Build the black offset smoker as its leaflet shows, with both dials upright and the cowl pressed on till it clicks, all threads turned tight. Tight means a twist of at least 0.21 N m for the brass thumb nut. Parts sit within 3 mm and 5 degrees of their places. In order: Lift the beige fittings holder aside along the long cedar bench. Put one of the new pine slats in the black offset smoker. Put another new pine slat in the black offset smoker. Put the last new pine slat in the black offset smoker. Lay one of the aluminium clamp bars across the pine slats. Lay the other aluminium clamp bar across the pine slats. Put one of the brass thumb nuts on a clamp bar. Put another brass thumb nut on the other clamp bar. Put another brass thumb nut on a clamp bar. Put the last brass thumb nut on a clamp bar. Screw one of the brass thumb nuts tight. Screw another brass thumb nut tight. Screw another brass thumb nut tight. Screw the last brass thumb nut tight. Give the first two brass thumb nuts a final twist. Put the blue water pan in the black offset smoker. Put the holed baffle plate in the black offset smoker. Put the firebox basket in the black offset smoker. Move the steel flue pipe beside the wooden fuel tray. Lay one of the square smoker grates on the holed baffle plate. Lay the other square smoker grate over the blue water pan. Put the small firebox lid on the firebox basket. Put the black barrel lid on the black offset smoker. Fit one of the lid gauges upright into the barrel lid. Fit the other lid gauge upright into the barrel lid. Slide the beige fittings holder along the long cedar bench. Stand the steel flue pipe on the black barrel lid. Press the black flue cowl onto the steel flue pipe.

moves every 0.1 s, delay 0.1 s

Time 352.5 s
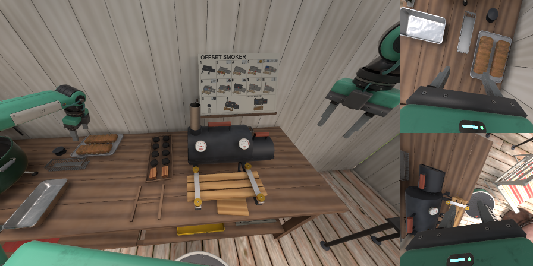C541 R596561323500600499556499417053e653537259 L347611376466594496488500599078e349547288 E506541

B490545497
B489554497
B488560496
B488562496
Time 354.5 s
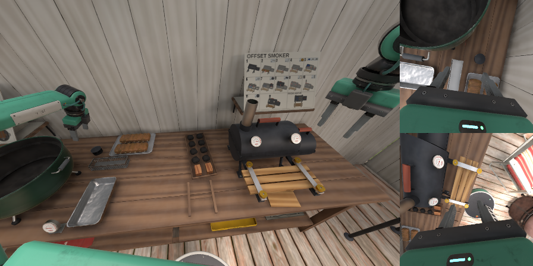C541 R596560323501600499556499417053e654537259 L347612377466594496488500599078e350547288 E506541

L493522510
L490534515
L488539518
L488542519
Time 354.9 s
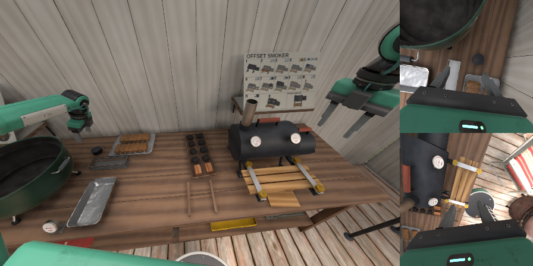C541 R596560323501600499556499417053e654537259 L344620381466594496488500599078e353549293 E506541

L488541519
L488540519
L489537518
L492531514
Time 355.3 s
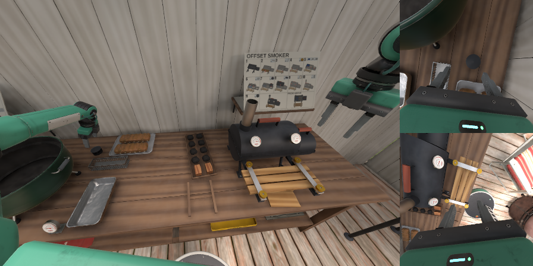C541 R596560323501600499556499417053e654537259 L339638389466594495488500599078e360557303 E506541

L494522510
L497510505
L499502501
L500499498500500500500
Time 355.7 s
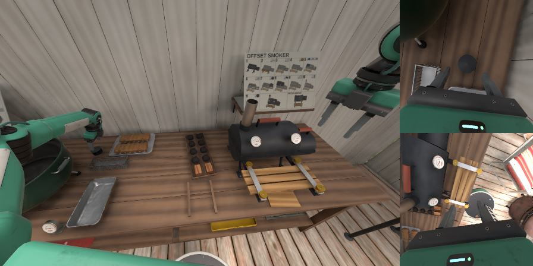C541 R596560323501600499556499417053e654537258 L336649394466594496488500599078e367564310 E506541

hold
L500500499
L495511499
L489522498
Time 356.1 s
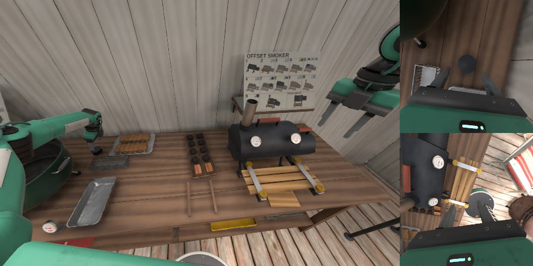C541 R596560323501600499556499417053e654537258 L335649394466594496488500599078e367564310 E506541

L487529497
L488530497
L491524498500499500500
L494516498
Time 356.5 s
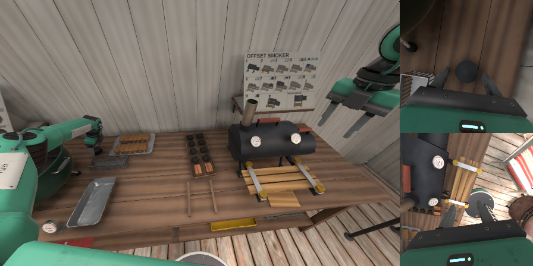C541 R596560323501600499556499417053e654537258 L330661393466594495488501599078e371572313 E506541

L498507498
hold
hold
L500498499500500501460
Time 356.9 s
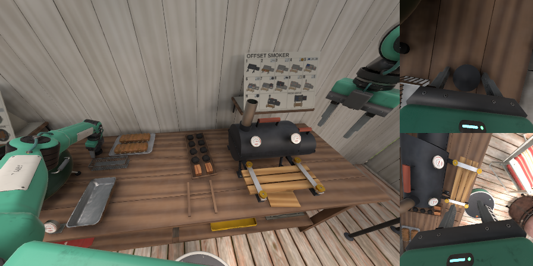C541 R596560323501600499556499417053e654537258 L329665393466594495487501599078e374577314 E506541

L500499499500500500460
L501499499500501500460
L501498498500500500460
L501498498500500500490
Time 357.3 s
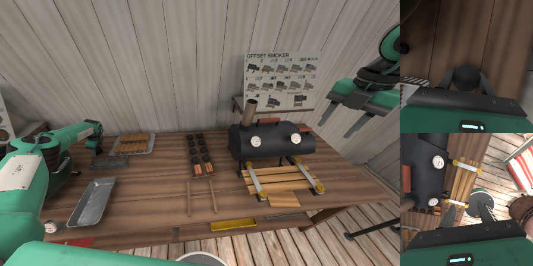C541 R596560323501600499556499417053e654537258 L328665393466594495487501599057e374577315 E506541

L500498498500500500490
L500498499500500500490
hold
hold
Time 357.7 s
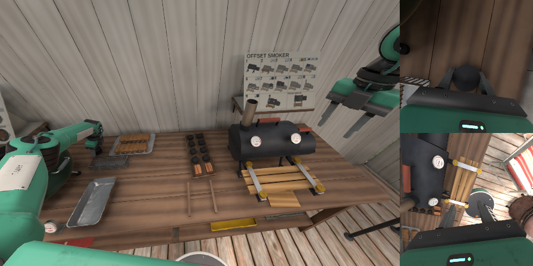C541 R596560323501600499556499417053e654537258 L328665393466594495487501599057e374577315 E506541

L501499498
hold
hold
L502484498500501500500
L505468499500503500500e486475492
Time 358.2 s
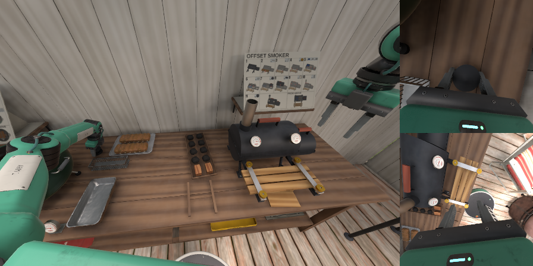C541 R596560323501600499556499417053e654537258 L329665393466594495487501599057e374577315 E506541

L513456498500507500500e480464487
L522452498500511500500
L528451497500512500500
L531453498500513500500
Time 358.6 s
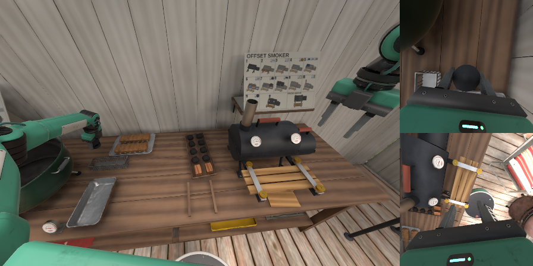C541 R596560323501600499556499417053e654537258 L335647393465594499500500600057e365563308 E506541

L532454498500513500500
L533455498500513500500
L536458497499513500500
L540462497499513500500
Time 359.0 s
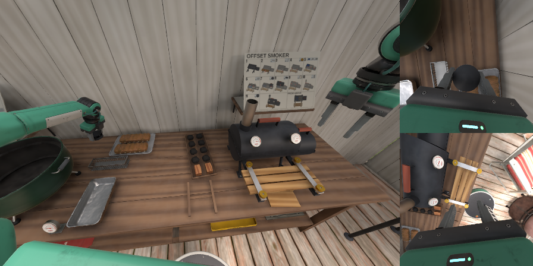C541 R596560323501600499556499417053e654537259 L349628393466594506519500598057e358552301 E506541

L544467497500513500500e500486498
L547472497500513500500e503486502
L550477497500513499500e505489505
L552480497500513499500e507490507
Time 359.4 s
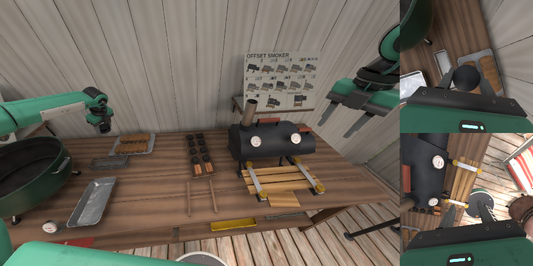C541 R596560323501600499556499417053e654537259 L368615392467594513538501593057e357546298 E506541

L552482496500512500500
L552482496500512500500
L552483496499513500500
L552483496499513500500
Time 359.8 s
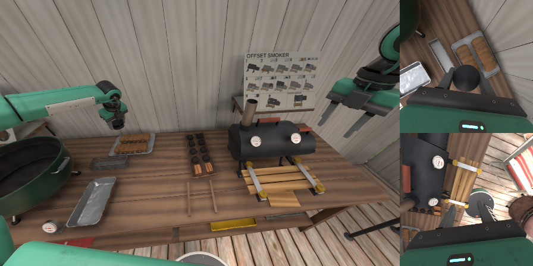C541 R596560323501600499556499417053e654537259 L391607391470594519555501584057e360542301 E506541

L552483496500513499500e515488514
L552483496500513499500
L552482496500513500500
L553482495500513500500
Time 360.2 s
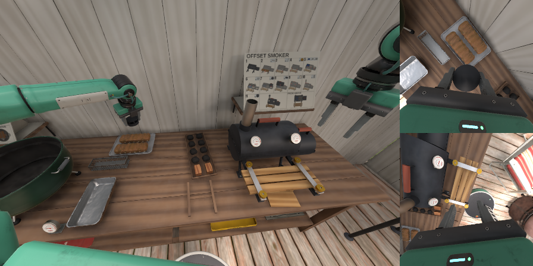C541 R596560323501600499556499417053e654537259 L413601390475594524570501571057e366537306 E506541

L553483496500513500500
L552483496500513500500e524487517
L552483496500513499500
L552483495500513499500
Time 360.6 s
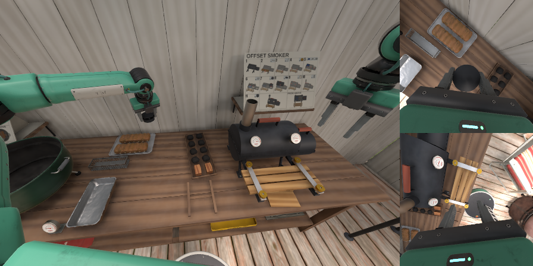C541 R596560323501600499556499417053e653537258 L436593388479594528582501557057e375533313 E506541

L552483495500513500500
L552483496500513500500
L552482496500513500500e532489516
L552483495500513500500e533488514
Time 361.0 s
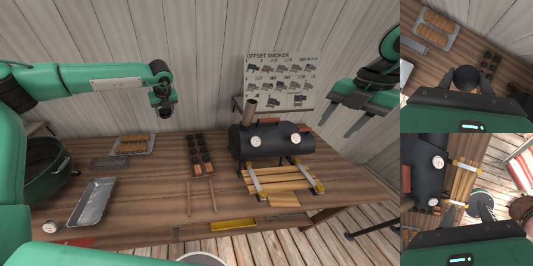C541 R596560323501600499556499417053e653537258 L459586387485594531592501540057e386528320 E506541

L552482496501513499500e534489513
L552483496500513499500
L551483495500513500500
L551483495500513500500
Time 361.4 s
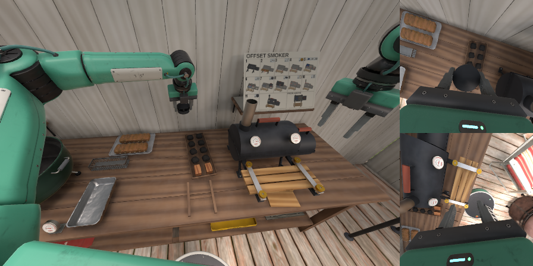C541 R596560323500600499556499417053e653537258 L481579386492594533598501521057e401523326 E506541

L551483496500513499500
L552483495500513499500
L552483495501513500500
L551483495501513500500
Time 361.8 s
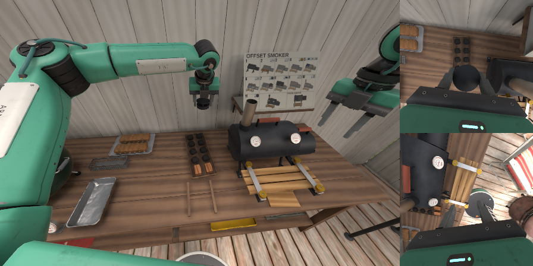C541 R596561323500600499556499417053e653537258 L504572384499594534600501502057e417521330 E506541

L551482495500513499500e543495503
L551483495500513499500
L551482495501513499500
L551483495501513500500
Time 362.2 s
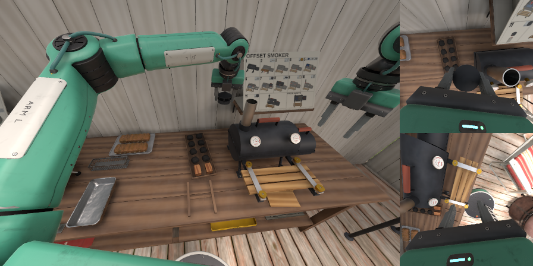C541 R596561323500600499556499417053e653537258 L527565382505594534598501482057e435519331 E506541

L550483495500512500500
L547484495500512499500
L538487495501510499500
L527490496501507499500
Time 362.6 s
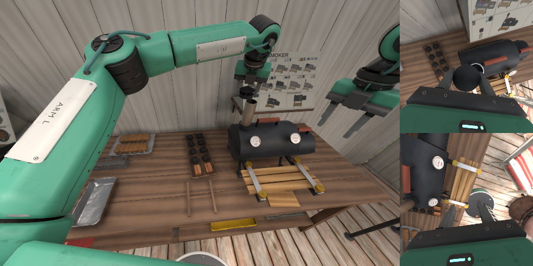C541 R596561323500600499556499417053e653537259 L548558381512594532594501465057e454519329 E506541

L514493498
L503497499500501500500
hold
hold
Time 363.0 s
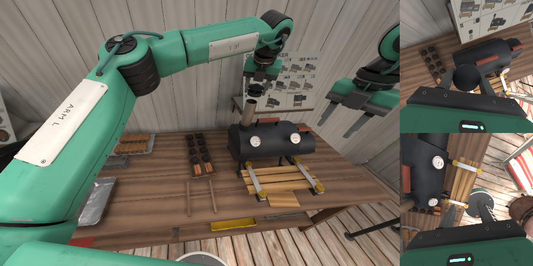C541 R596561323500600499556499417053e653537259 L554557381513594532592501460057e461519328 E506541

hold
hold
L498499498
L496499498
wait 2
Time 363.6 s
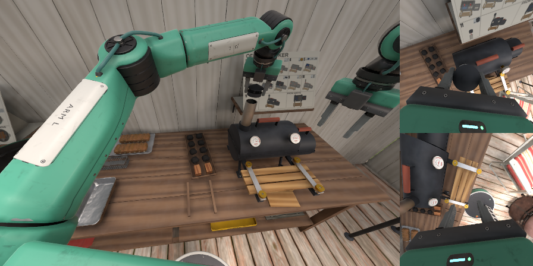C541 R596561323500600499556499417053e653537259 L553557380513594532592501460057e461519328 E506541

hold
L499499498502500499500
L497502496511500495500
L496505494520500491500
